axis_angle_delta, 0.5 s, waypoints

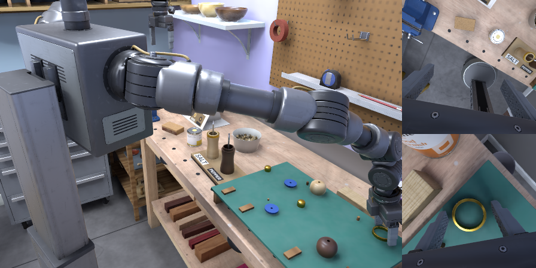R 531 -714 76, 16 -18 -97, -76 -65 0, 71. L 554 290 468, 0 0 -100, 0 -100 0, 110. Base. Camera -319 -783 725, 65 61 -45, 69 -72 1

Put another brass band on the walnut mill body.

right position: 0.1 0.0 0.0; gripper: 4.3
left position: 0.0 0.0 0.0
base: 0.0 0.0 0.0
